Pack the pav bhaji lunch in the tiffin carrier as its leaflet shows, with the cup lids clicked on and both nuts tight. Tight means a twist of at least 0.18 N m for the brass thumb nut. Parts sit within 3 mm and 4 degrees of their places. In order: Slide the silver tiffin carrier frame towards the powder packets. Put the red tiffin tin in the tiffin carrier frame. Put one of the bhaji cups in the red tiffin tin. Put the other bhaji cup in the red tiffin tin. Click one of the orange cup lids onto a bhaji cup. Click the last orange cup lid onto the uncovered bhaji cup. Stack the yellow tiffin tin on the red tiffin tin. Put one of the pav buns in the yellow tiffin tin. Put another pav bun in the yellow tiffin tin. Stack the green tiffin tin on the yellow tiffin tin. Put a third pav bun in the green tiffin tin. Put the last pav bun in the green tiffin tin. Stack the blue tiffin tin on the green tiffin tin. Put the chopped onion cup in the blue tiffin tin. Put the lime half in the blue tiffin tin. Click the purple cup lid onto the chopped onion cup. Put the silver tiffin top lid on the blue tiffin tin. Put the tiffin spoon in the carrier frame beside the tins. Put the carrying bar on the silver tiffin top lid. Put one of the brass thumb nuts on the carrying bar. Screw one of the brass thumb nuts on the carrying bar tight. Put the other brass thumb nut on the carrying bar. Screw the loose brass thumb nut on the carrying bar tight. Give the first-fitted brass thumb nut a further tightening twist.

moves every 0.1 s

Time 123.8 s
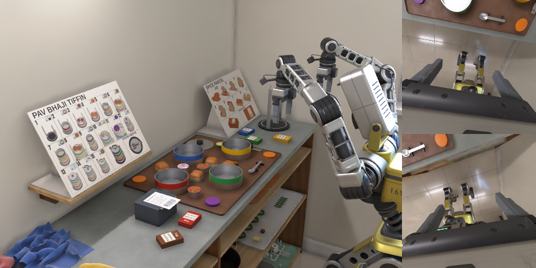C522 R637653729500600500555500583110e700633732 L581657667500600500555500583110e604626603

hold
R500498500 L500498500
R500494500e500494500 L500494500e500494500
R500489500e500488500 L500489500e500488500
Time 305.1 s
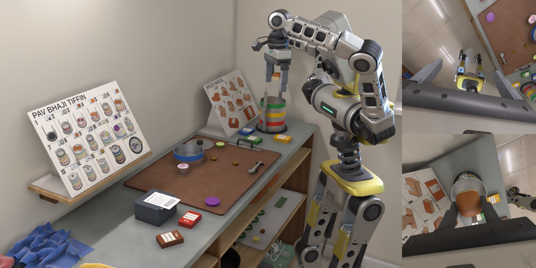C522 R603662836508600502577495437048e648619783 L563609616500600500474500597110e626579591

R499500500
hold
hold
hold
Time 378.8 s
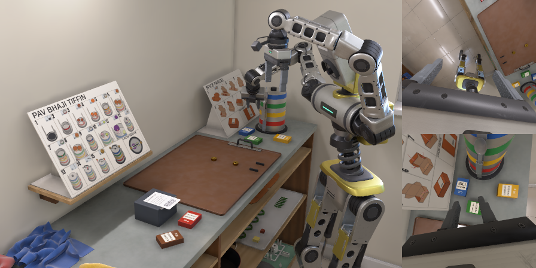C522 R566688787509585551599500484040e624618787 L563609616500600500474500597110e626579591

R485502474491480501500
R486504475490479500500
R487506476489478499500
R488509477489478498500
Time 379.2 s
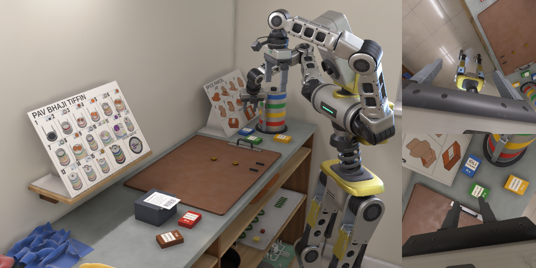C522 R560690776494592538599500517040e625620788 L563609616500600500474500597110e626579591

R490512479490477497500
R491515482490476496500
R493519483490476495500
R494522486490475494500
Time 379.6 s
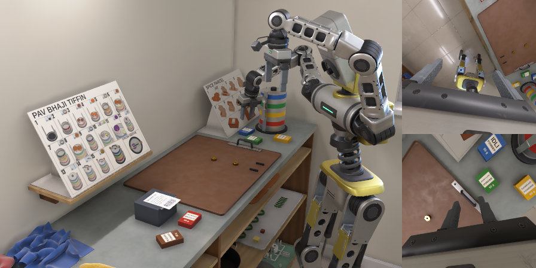C522 R556696767489597520586499551040e623623789 L563609616500600500474500597110e626579591

R496525489490475493500
R499528492491475492500
R501529495493476492500
R501525498495481494500
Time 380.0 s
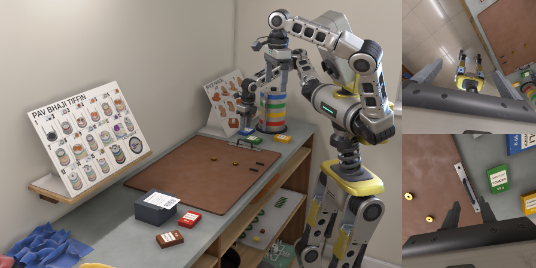C522 R555708764496600503561500579040e618628790 L563609616500600500474500597110e626579591

R501518499497487495500
R501509499498493497500
hold
hold
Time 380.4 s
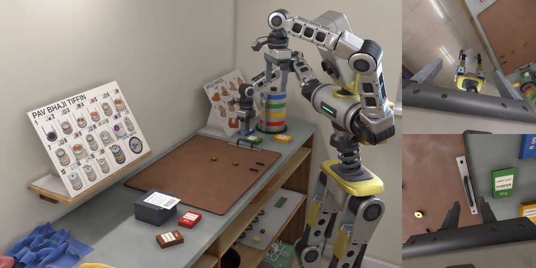C522 R555713763501600500550500586040e616630790 L563609616500600500474500597110e626579591

hold
R500511500
R500522500501500501500
R500522501
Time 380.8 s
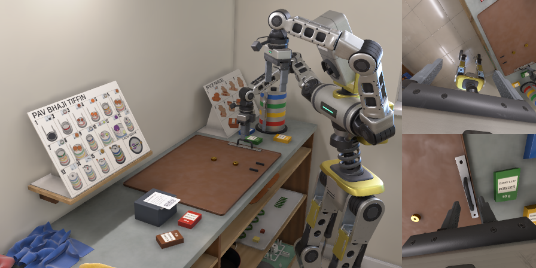C522 R555718763500600500550500586040e614631791 L563609616500600500474500597110e626579591

R500516501
R500511500
R500509500
hold
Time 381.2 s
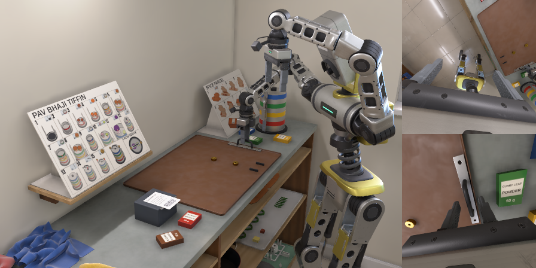C522 R555724763500600500550500586040e612633791 L563609616500600500474500597110e626579591

hold
R500500500500499500460
hold
hold
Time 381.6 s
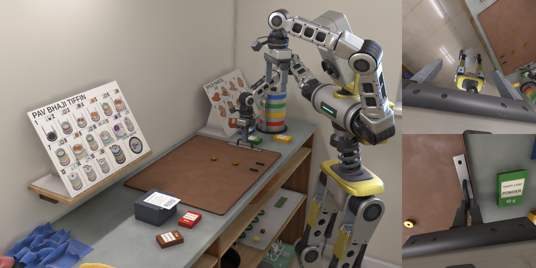C522 R555724763500600500550500587009e612633791 L563609616500600500474500597110e626579591

hold
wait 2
R500484500
R500467501500501500500
R503455505500505500500e522485500
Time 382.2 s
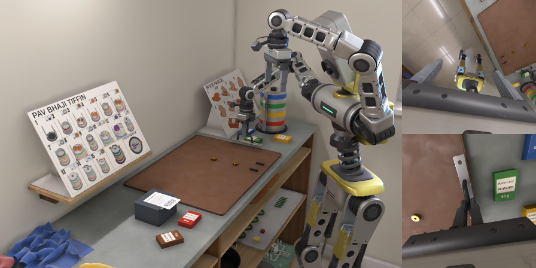C522 R555715764500600501551500586009e614631790 L563609616500600500474500597110e626579591

R505450510500509500500
R508450516500514500500
R511453522500518500500
R513455526500522500500
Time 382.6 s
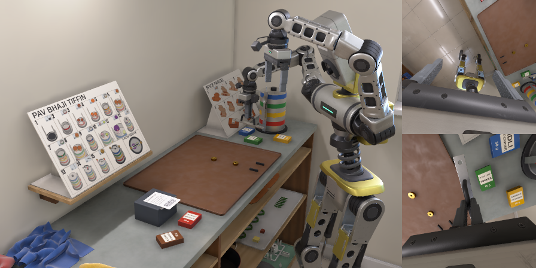C522 R559693772500600501570500571009e626623789 L563609616500600500474500597110e626579591

R514457528500524500500
R514458529500525500500
R514457529500525500500
R515457529500525500500
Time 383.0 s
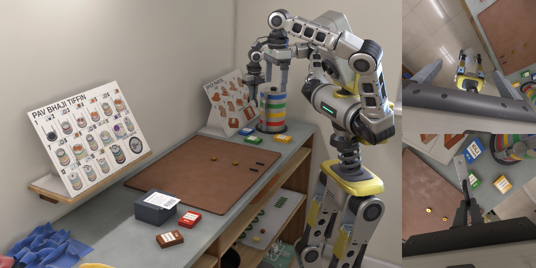C522 R566674785499600500592500540009e637615785 L563609616500600500474500597110e626579591

R515459530500525500500
R516462533500526499500
R518467537500527499500
R520474541500528500500
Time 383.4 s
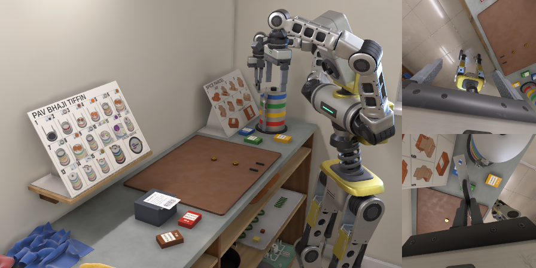C522 R574658800500600500600500499009e642609781 L563609616500600500474500597110e626579591

R523481544501528500500
R524489547501526500500
R524496548500525500500
R523500548500525500500
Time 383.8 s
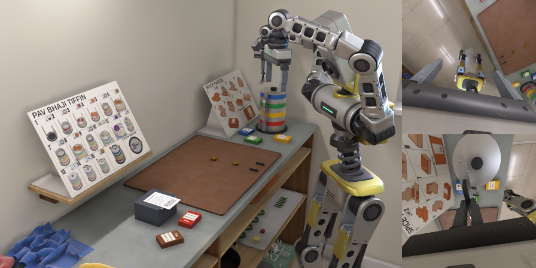C522 R584653821500600499591500459009e643608779 L563609616500600500474500597110e626579590

R522502546501524499500
R518502537501519499500
R513502526501513500500
R507501513501507500500
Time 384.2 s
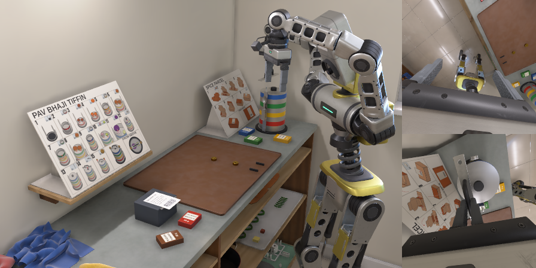C522 R591654835500600500579500438009e639610782 L563609616500600500474500597110e626579591

R502500504
hold
hold
R507505494
R514511488500499500500
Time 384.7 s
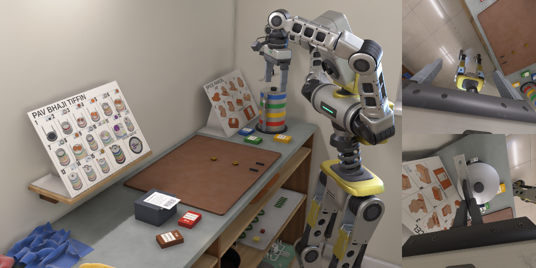C522 R593655835500600500577500437009e641610781 L563609616500600500474500597110e626579591

R515513487
R511511489500499501500
R506507494
hold
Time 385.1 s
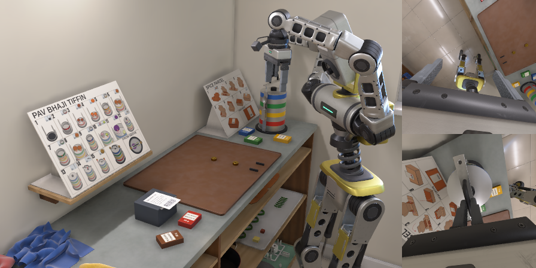C522 R598660830499600501578501438009e649611779 L563609616500600500474500597110e626579591

hold
hold
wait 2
R500501501
R500503501
